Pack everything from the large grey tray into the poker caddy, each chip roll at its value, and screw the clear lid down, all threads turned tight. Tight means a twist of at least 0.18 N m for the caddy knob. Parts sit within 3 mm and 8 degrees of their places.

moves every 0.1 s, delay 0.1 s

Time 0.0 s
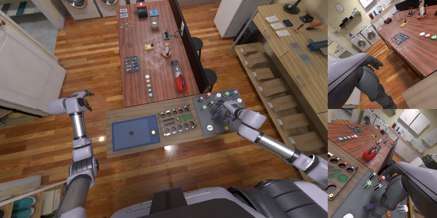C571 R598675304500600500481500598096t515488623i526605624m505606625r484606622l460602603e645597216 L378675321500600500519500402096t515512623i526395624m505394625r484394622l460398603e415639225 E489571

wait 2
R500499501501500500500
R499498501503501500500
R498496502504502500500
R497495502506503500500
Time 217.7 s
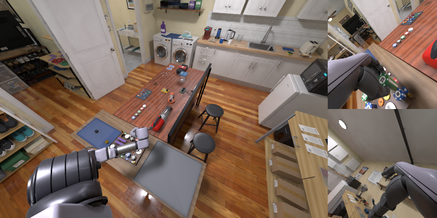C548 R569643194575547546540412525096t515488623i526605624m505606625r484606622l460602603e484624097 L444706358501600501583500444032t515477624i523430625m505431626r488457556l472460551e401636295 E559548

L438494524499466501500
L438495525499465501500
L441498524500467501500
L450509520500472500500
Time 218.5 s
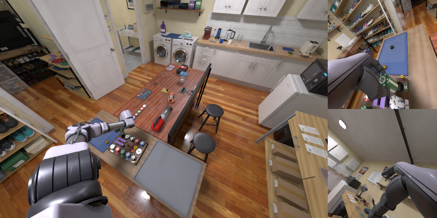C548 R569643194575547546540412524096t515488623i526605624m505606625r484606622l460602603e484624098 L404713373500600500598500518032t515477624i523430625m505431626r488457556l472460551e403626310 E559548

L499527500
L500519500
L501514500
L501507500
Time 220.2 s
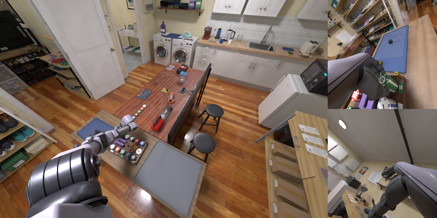C548 R569643194575547546540412524096t515488623i526605624m505606625r484606622l460602603e484624097 L403727373500600500598500520032t514477624i523430625m505431626r488458556l472460551e416637307 E559548

hold
L500499501
hold
L500500500
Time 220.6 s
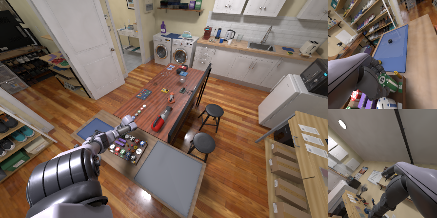C548 R569643194575547546540412524096t515488623i526605624m505606625r484606622l460602603e484624097 L403727373500600500598500520032t514477624i523430625m505431626r488457556l472460551e416637308 E559548

L499504500
L499508500
L500510501
L501510500t502483496
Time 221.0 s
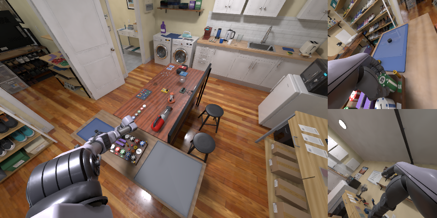C548 R569643194575547546540412524096t515488623i526605624m505606625r484606622l460602603e484624097 L403730373500600500598500520032t514477624i523430625m505431626r488457556l472460551e420638308 E559548

L501508500
L500507500
hold
L500502500
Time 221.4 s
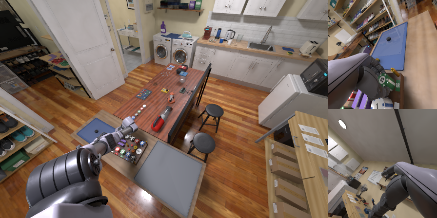C548 R569643194575547546540412524096t515488623i526605624m505606625r484606622l460602603e484624097 L403733373500600500598500520032t514477624i523430625m505431626r488458556l472460551e424640308 E559548

hold
hold
Lt502487498i500506499m500507498
Lt501496499i500502499m500502499
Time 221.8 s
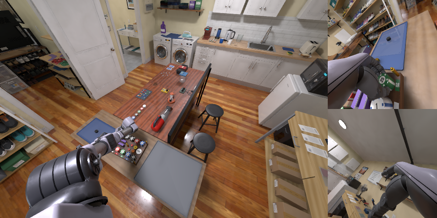C548 R569643194575547546540412524096t515488623i526605624m505606625r484606622l460602603e484624097 L403733373500600500598500520032t514477624i523430625m505431626r488457556l472460551e425640308 E559548

Lt500501500i500499500m500499500
hold
Li500499500m500499500
Lt499500500i500499500m500499500
L500497500t500502500i500497500m500497500
L500493500t500506500i501494500m500492500r500501503l500501502
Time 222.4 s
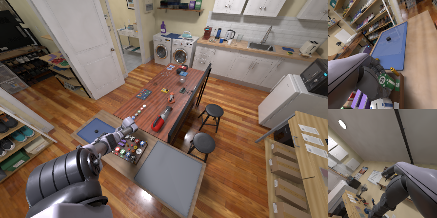C548 R569643194575547546540412524096t515488623i526605624m505606625r484606622l460602603e484624097 L403733373500600500598500520036t514480624i523428625m505429626r488458556l472460551e424640308 E559548

L500491501t501506500r500502506l500501504
L500491500t501503500m500496500r500502506l500501504
L500490500r500501506l500501505
L499490500t500499500r500500504l500501504
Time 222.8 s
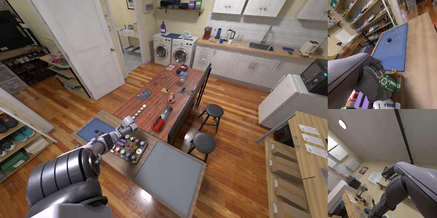C548 R569643194575547546540412524096t515488623i526605624m505606625r484606622l460602603e484624097 L403729373500600500598500520048t515485624i523422625m505422626r489460562l473461555e418638307 E559548

Lr500500503l500501504
L501498500
hold
hold
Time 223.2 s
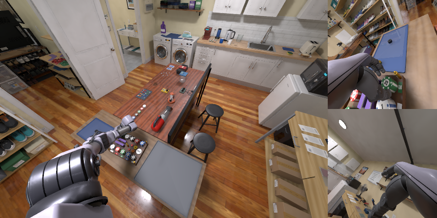C548 R569643194575547546540412524096t515488623i526605624m505606625r484606622l460602603e484624097 L403727373500600500598500520047t515484624i523422625m505422626r489460565l473462559e416637307 E559548

hold
hold
L500495500
L500489500
L499483501
